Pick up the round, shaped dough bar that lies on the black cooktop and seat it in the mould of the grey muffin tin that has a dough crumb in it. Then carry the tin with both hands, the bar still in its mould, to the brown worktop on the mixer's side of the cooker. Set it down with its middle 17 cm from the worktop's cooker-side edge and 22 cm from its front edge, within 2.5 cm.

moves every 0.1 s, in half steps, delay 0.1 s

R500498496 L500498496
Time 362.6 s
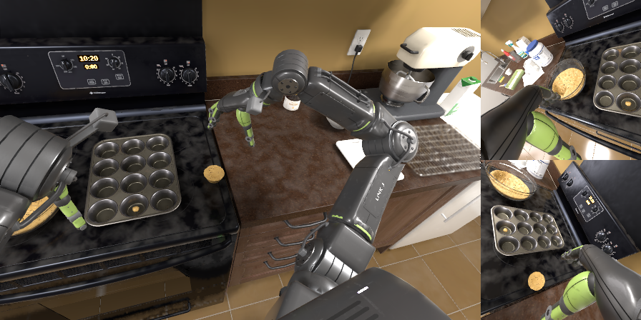C548 R504605369500600500413500550096t515488623i521606624m504606625r487607622l472604602e593590353 L431597308500600500587500450096t515512623i521394624m504394625r487393622l472396602e438574223

hold
Ri501500500r500489501l500498501
Ri502500500m501500500r500458494l502476507
Rm502500500r502436467l506446496
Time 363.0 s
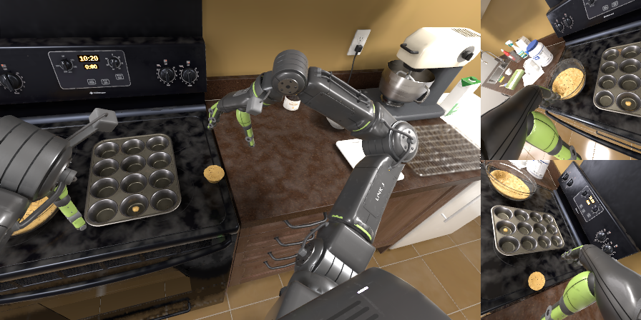C548 R504605369500600500413500550096t515488623i521606624m504606625r487605622l472604602e593590353 L431597307500600500587500450096t515512623i521394624m504394625r487393622l472396602e438574223

Rm502500500r503448447l507438468
Ri501500500r502476454l504461454
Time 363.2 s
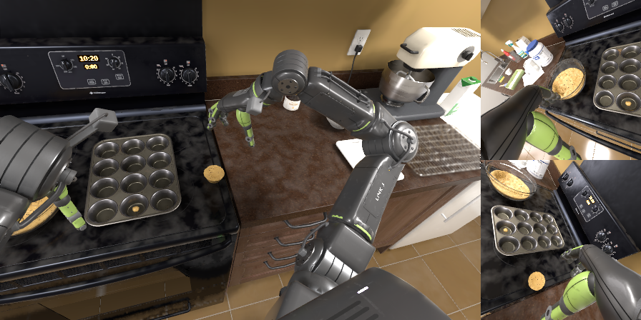C548 R504605369500600500413500550096t515488623i523605624m505606625r488565615l474579609e593590353 L431597307500600500587500450096t515512623i521394624m504394625r487393622l472396602e438574223

Rr501496475l502487462
Rr500500493l500501484
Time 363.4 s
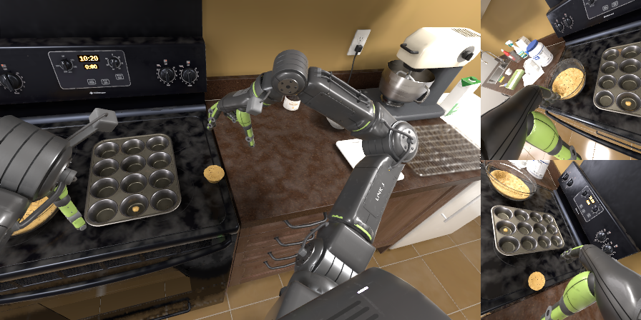C548 R504605369500600500413500550096t515488623i523606624m506606625r490540574l478538578e593590353 L431597307500600500587500450096t515512623i521394624m504394625r487393622l472396602e438574223

Rl501500495
Rr500500498
